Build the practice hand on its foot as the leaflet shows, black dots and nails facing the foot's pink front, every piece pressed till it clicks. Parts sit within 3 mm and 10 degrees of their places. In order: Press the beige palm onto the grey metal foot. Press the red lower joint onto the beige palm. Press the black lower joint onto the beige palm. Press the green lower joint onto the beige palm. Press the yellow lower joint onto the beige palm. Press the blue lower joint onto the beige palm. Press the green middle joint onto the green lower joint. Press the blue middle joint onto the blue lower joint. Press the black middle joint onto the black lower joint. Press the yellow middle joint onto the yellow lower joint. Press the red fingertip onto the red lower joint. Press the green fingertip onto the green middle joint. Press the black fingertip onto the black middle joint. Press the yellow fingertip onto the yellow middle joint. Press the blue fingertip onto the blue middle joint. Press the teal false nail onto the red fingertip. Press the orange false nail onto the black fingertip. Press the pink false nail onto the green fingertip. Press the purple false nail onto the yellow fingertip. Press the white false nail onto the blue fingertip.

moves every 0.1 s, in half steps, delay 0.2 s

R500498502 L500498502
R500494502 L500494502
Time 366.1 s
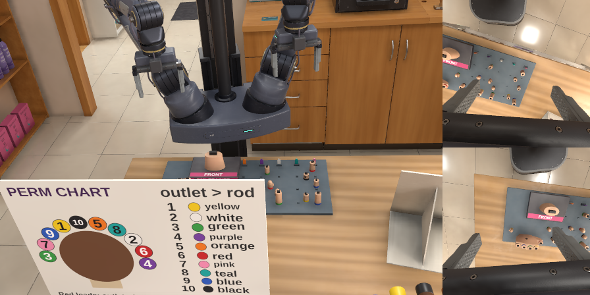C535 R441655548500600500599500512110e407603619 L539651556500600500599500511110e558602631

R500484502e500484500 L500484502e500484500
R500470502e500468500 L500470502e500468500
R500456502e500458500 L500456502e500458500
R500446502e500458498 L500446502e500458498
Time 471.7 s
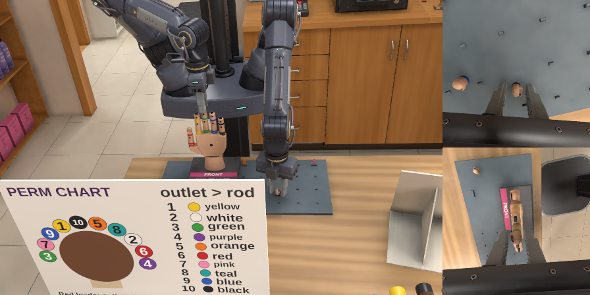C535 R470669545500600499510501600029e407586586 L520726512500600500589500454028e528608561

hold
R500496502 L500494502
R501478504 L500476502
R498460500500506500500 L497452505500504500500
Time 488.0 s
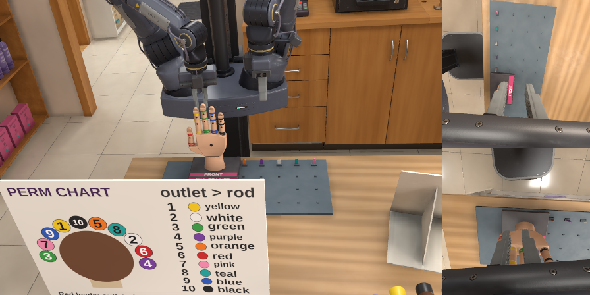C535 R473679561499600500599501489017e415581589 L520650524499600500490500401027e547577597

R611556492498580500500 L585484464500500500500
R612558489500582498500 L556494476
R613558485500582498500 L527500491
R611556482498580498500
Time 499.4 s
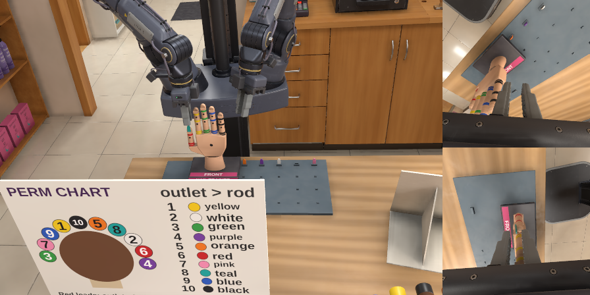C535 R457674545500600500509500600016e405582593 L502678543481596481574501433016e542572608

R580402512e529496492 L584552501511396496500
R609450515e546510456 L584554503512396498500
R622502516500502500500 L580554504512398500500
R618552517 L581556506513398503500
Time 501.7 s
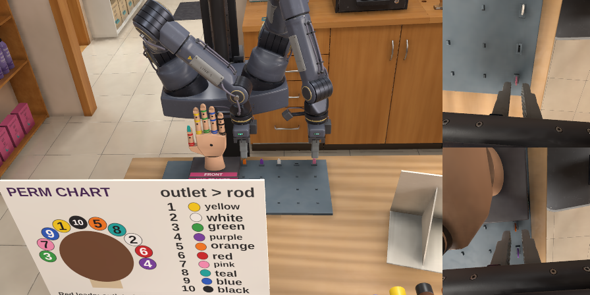C535 R497717550500600500510500599016e441605563 L552718544500600500510500599016e534590576

hold
R498516500
R498532500
R498534500
R500526502
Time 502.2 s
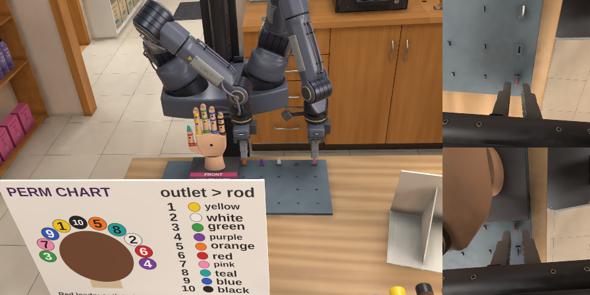C535 R497720550500600500510500599016e443607561 L552718544500600500510500599016e534590576

R498514502
hold
hold
hold
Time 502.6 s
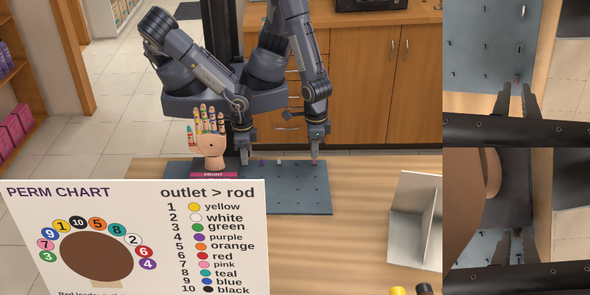C535 R497724550500600500510500599016e444609560 L552718544500600500510500599016e534590576

R500498502500500500484
hold
hold
hold
hold
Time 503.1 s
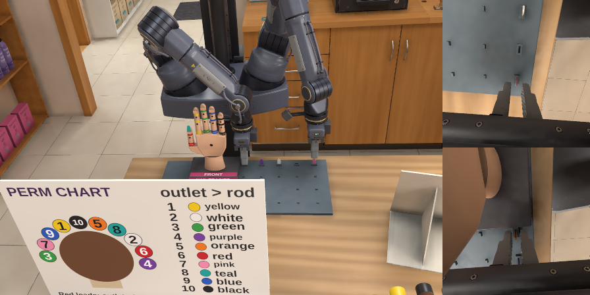C535 R497724550500600500510500599002e444609560 L552718544500600500510500599016e534590576

hold
R498490500
R498472500
R498440500500504498500
R496404501500510498500
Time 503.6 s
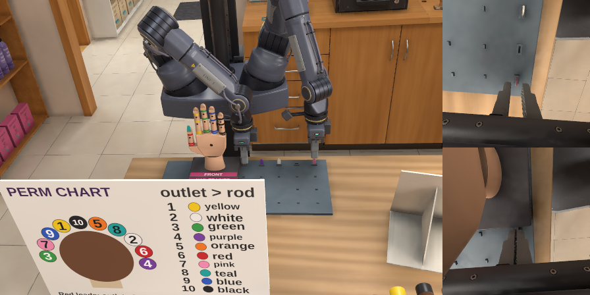C535 R497723550500600500510500599001e443608561 L552718544500600500510500599016e534590576

R494382501500530500500
R490378500502558502500e465440548
R489386496502580500500e470444551
R484398493500594500500e478448553
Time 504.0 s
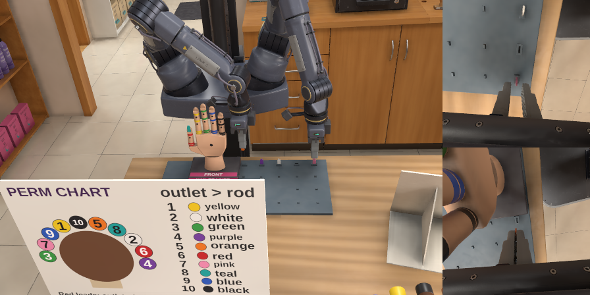C535 R496702550500600500526500596001e435595570 L552718544500600500510500599016e534590576

R483414495500600500500
R483424495500602500500
R482432493502606500500
R480444492502606500500
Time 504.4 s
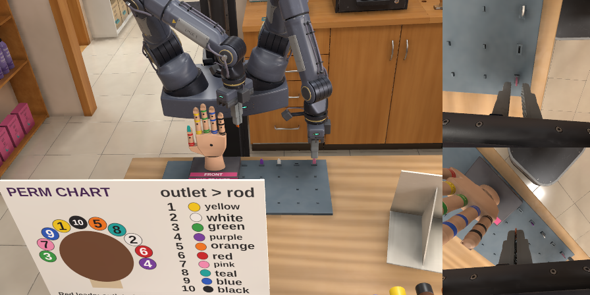C535 R493681548501600499583500556001e432584582 L552718544500600500510500599016e534590576

R480450492500608500500
R480456494500606500500
R480462494500606500500
R480468494500606502500
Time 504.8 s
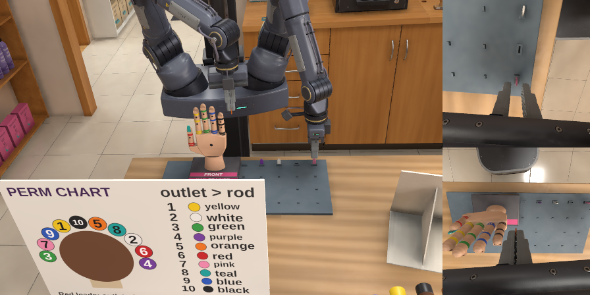C535 R489669546501600500598499480001e431579591 L552718544500600500510500599016e534590576

R480472492500606500500
R480476492500606500500 L500498502
R480482494500604500500e501494514
R480488494500598500500
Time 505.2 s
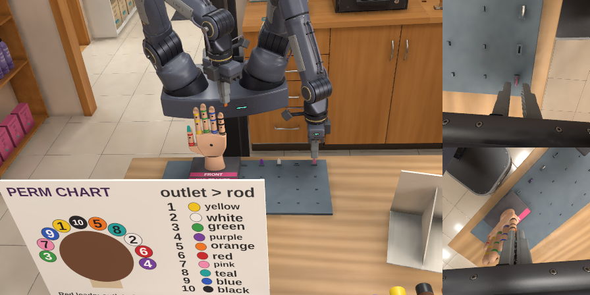C535 R485663544500600500554500416001e433576596 L552718544500600500510500599016e534590576

R483498495500578500500
R489514498500542500500
R496520501500516500500
hold
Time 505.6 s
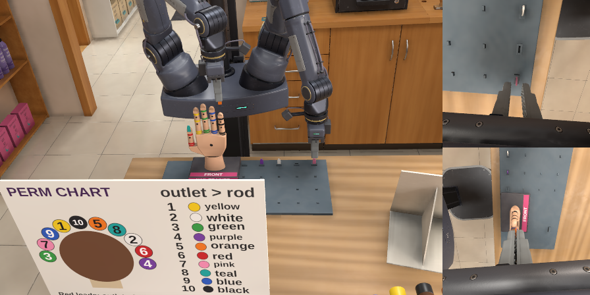C535 R481661542500600500494500400001e433575598 L552718544500600500510500599016e534590576

R498502502
hold
hold
R500510502 L498512502
R500522502 L500526502
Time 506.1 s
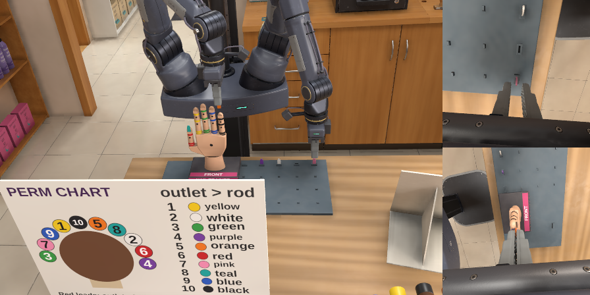C535 R481664542500600500490500400001e434575597 L552718544500600500510500599016e534590576

R500524500 L500528502
R498518500 L500522502
R498512502 L498510502
R499512504
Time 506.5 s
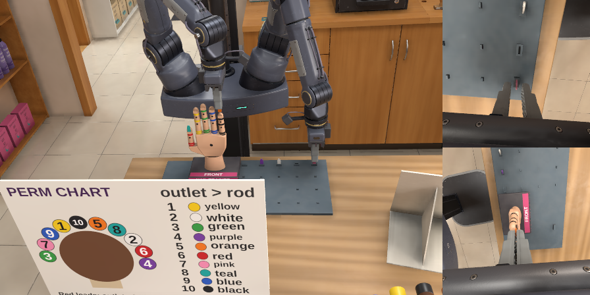C535 R481668542500600500490500400001e435576596 L552723544500600500510500599016e536593573

R498510502
R498510502
R498512502
R498514502
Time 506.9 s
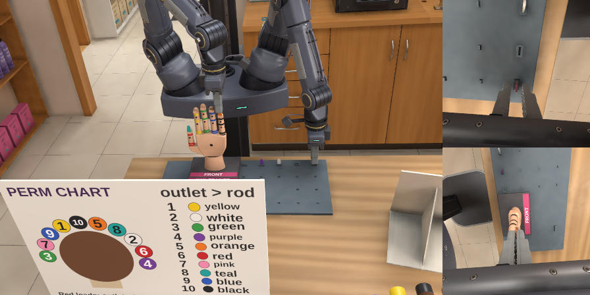C535 R481671542500600500490500400001e435576595 L552724544500600500510500599016e536593572

R498516502
R498516502
hold
R497514505
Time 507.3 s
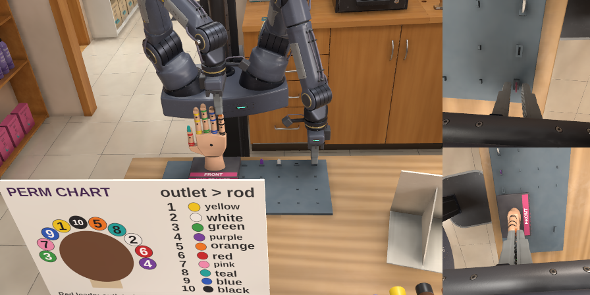C535 R481671542500600499490499400001e436577595 L552724544500600500510500599016e536594572

R497506507
R497498507
R497496505
R499496504
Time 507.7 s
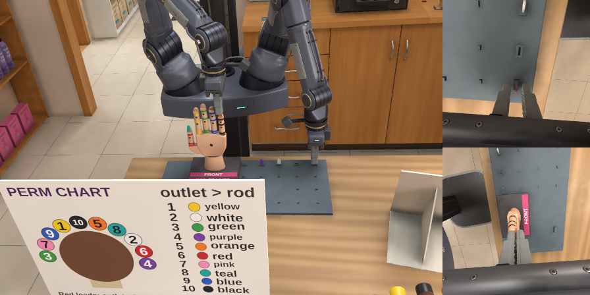C535 R481671542500600500490500400001e435577595 L552724544500600500510500599016e536594572

hold
hold
R498496502500500500515 L500500502500500500484
hold
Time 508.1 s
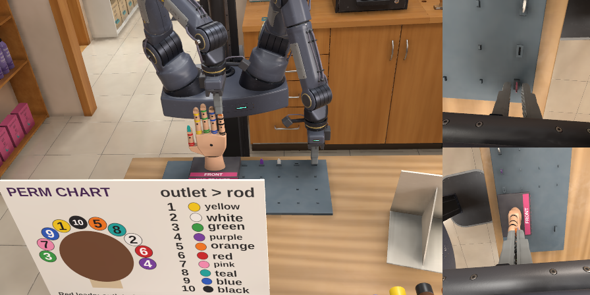C535 R481671542500600500490500400001e435576595 L552724544500600500510500599016e536593572

hold
hold
hold
hold
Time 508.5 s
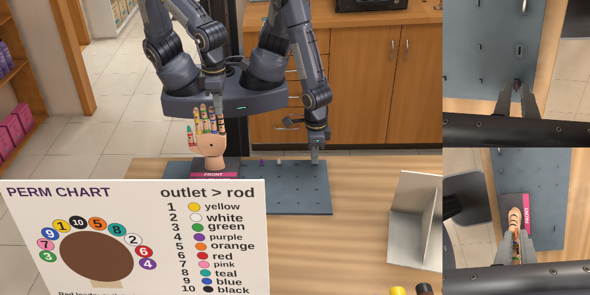C535 R481671542500600500490500400016e435576595 L552724544500600500510500599002e536594572

R500496502 L498496502
R498478502 L498476502
R491456504500498500500 L494454501500506500500
R451442512500484500500 L474436501500534500500
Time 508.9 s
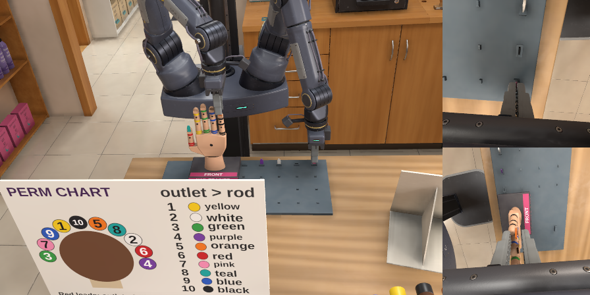C535 R481669542500600500490500400016e435576596 L552722544500600500510500599001e535592574

R408442519500468500500 L451426502500564500500
R377460525500460498500 L433424501500584498500
R367478527500460500500 L423426501502592498500
R361492528500460502500 L418426500502596500500e489466557
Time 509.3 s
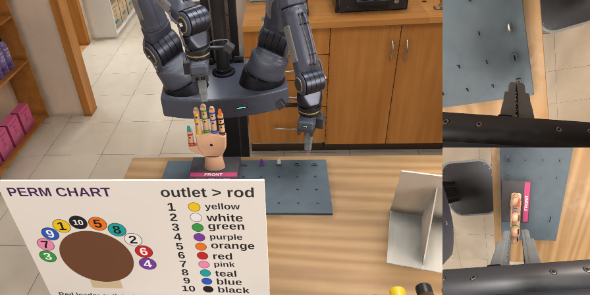C535 R465658545501600500510500400016e421573606 L544707544500600499549500587001e532583585

R365498527500460502500 L418426500500594502500
R365504527500460500500 L416426499500594502500
R375510525500464500500 L416428501500592500500
R402514522500472502500 L414428501500594500500
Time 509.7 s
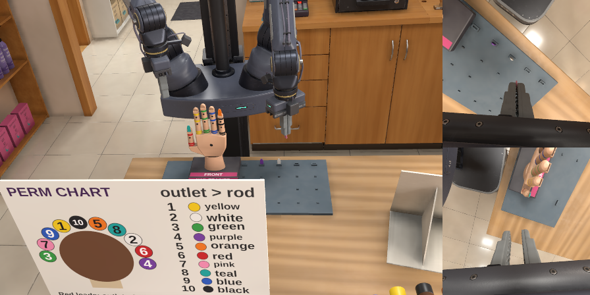C535 R435657551501600500539499408016e408572620 L526691544500600500594500534001e532576598

R436514515500484502500 L414428499500594500500
R471510506 L414428499502592500500
R492504502500498502500 L412430499502592500500
L414434501500592502500
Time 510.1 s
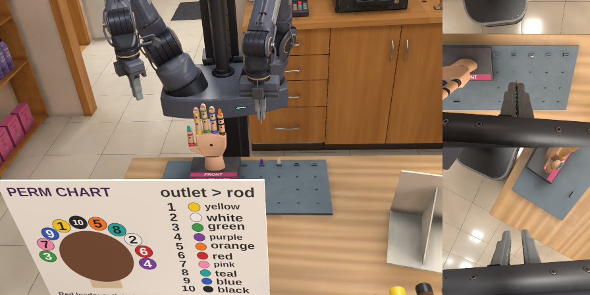C535 R420660554501600500551500414016e405573625 L507675544501600500593499464001e533573603

L413434501500594502500
L413434501500594500500
L413438501500594500500e470506484
L413446501502596502500e465510479
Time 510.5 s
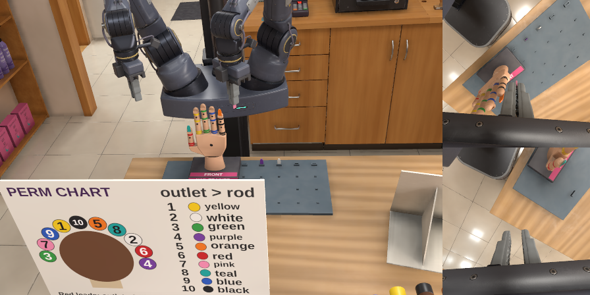C535 R420661554500600500551500414016e405573625 L488661543501600500549499413001e531574602

L416458501502590502500
L441490500500556500500
L468518502498520500500
L488518502
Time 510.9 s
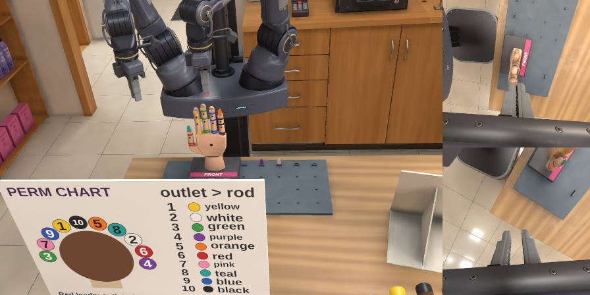C535 R420661554500600500551500414016e405573625 L471653543501600500492500400001e524576597

L498506502
hold
hold
hold
hold
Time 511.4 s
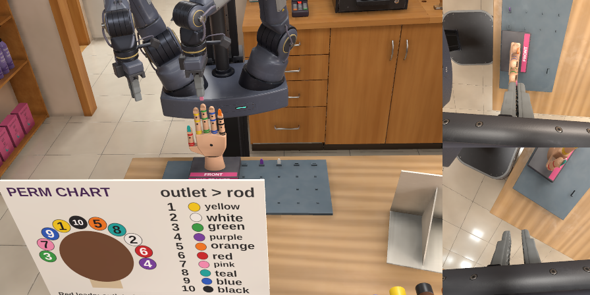C535 R420661554500600500551500414016e405573625 L469656543500600500490500400001e523577597

R503498504 L504500501
L505500503
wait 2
L502498502
hold
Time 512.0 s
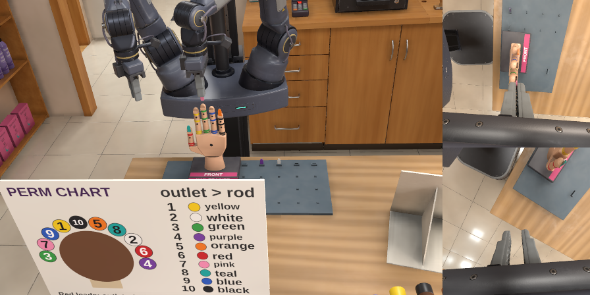C535 R420661554500600500551500414016e405573625 L470656543500600500490500400001e523577597

L500504502
L499516504
L499524504
L501522504
L502516502
L502512502
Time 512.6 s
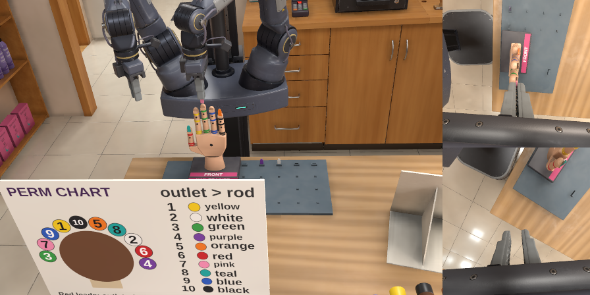C535 R420661554500600500551500414016e405573625 L469660544500600500490500400001e522577596

L502510502
L500510502
L502512502
L502512502
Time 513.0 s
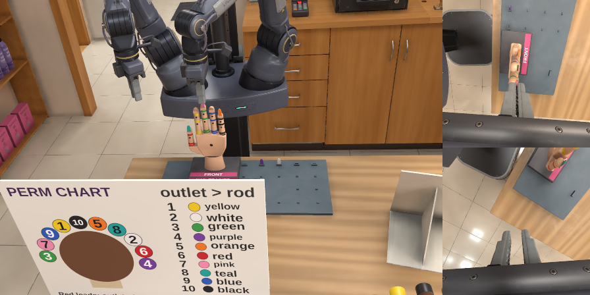C535 R420661554500600500551500414016e405573625 L469662543500600500490500400001e522578595

L504516501
L503520504
L503520504502500500500
hold
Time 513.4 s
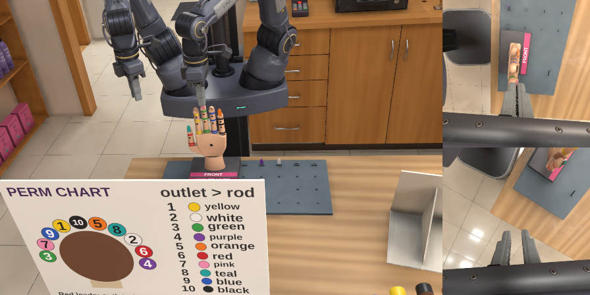C535 R420660554500600500551500414016e405573625 L469664543500600499490499400001e522578595

R502498502 L505512505
L505500505
L505496503
L503496504
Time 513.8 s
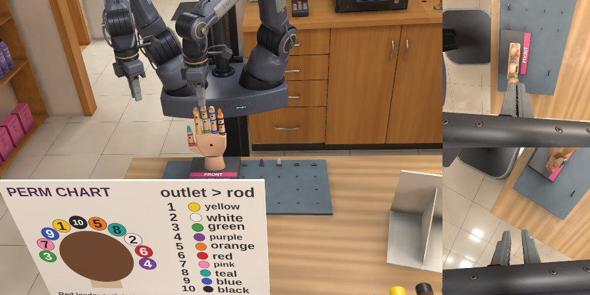C535 R420661554500600500551500414016e405573625 L469664543500600500490500400001e522578595

hold
hold
hold
L502496502
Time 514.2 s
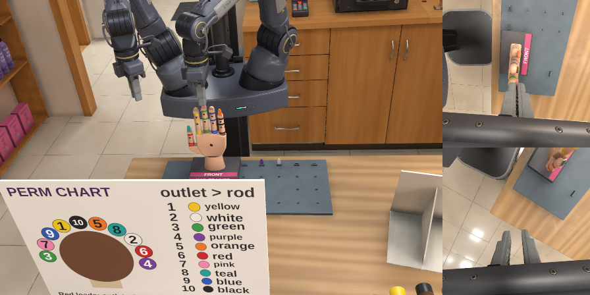C535 R420660554500600500551500414016e405573625 L470663543500600500490500400001e522578595

L502496502500500500515
hold
hold
hold
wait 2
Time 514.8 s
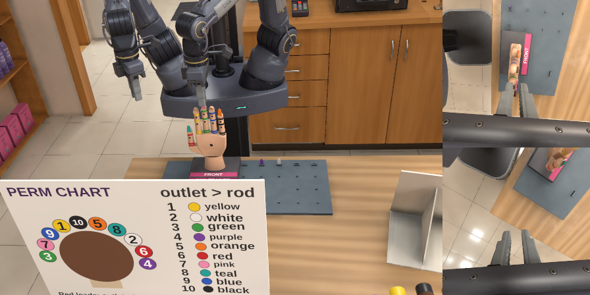C535 R420660554500600500551500414016e405573625 L470663543500600500490500400016e522578595

R503498504 L500496502
R509498514 L500482502
R522496526498504500500 L508470500500496500500
R552500534498512500500 L538478488500470500500
R587508535500520500500 L574496473500442500500
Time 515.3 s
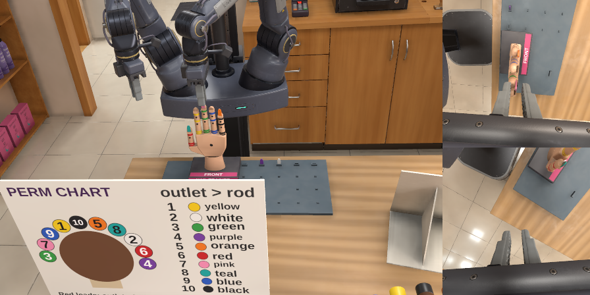C535 R421660556500600500551500414016e404573628 L470661543500600500490500400016e523577596

R616520527502526500500 L602512461500426500500
R630530518500528500500 L614524458500422500500
R633536512500528498500 L616530456498422500500
R632540506500526498500 L616532458498426500500
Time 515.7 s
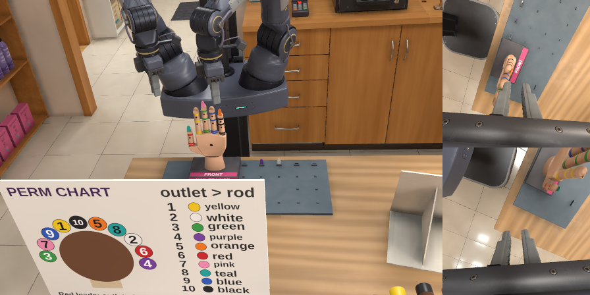C535 R441663562500600500537500407016e407572622 L486661536500600501533501406016e530576597

R630546498500526498500 L616532456500426498500
R629552494500526498500 L616534456500426498500e510512478
R626558489500524498500 L614536456500428500500e509514472
R624564485500524498500 L614536456500428500500
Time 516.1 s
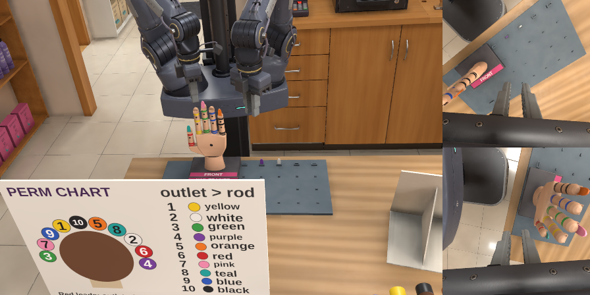C535 R469673562500600500517500402016e423573605 L511668526500600500579500439016e534578594

R616572480500524498500 L608538460500430498500
R609582474500522498500 L597536464500438498500
R596594468498520498500 L570530473498458498500
R580602463498518498500 L542522485498480500500
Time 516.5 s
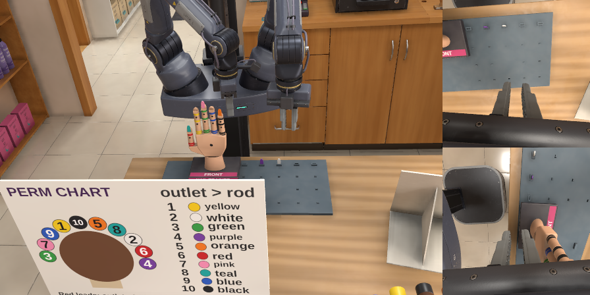C535 R495688559499600501500501400016e448580591 L535676517500600501599500487016e537582585

R554600463 L517510494
R532596465
R513570473
R503544485 L496498503500500498500
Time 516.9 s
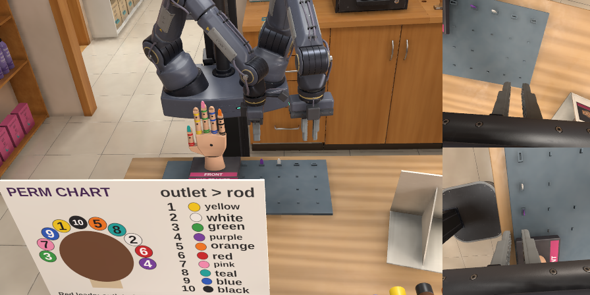C535 R510709551499600500490500400016e466595580 L544681514499600500600501501016e539585583

R499520494
hold
hold
hold
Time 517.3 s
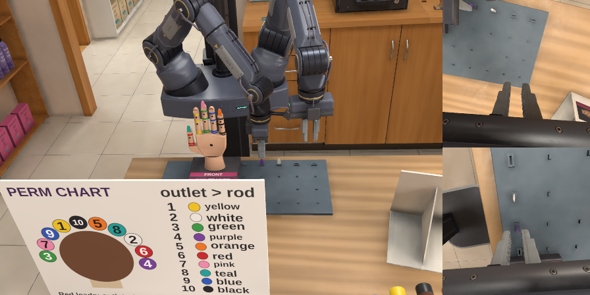C535 R511717549500600500490500400016e469599578 L544681514500600500600500501016e538584583

R498498500500502500500
L496498503
R498500502500500500500 L495496503
hold
L496498501
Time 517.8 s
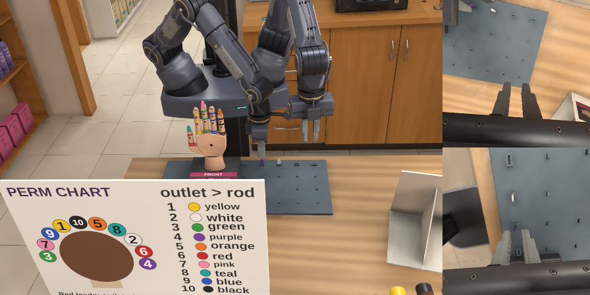C535 R511717548500600500489500401016e469599578 L543681514500600500600500501016e538584583

hold
hold
R498512500
R498526500e503520485
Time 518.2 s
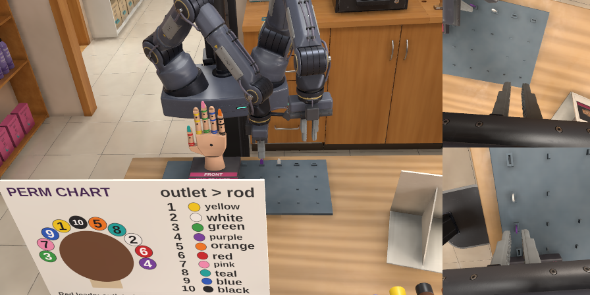C535 R511718548500600500490500401016e469599578 L543681514500600500600500501016e538585583

R498530500
R498522502 L498498502
R498512502
hold
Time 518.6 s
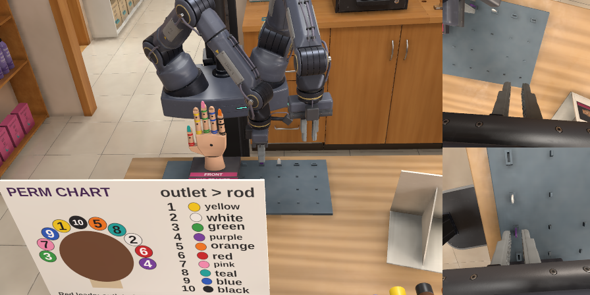C535 R511723548500600500490500401016e470603575 L543681513500600500600500501016e538585583

hold
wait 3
R496498501
hold
hold
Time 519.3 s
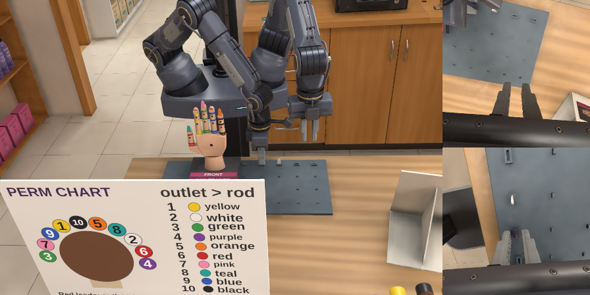C535 R511724548500600500490500401016e471603575 L543681514500600500600500501016e538585583

hold
R498498502500500500484
hold
hold
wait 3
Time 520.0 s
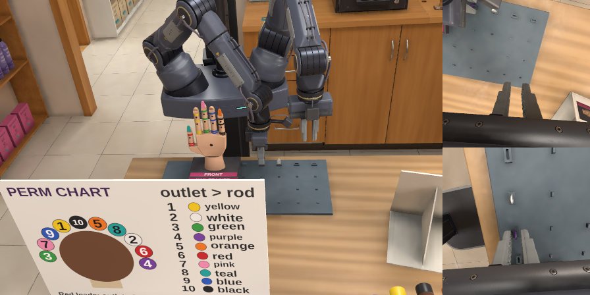C535 R511724548500600500490500401002e470603575 L543681514500600500600500501016e538585583

R498488502
R498468502
R491444518500486500500
R474430544500464500500
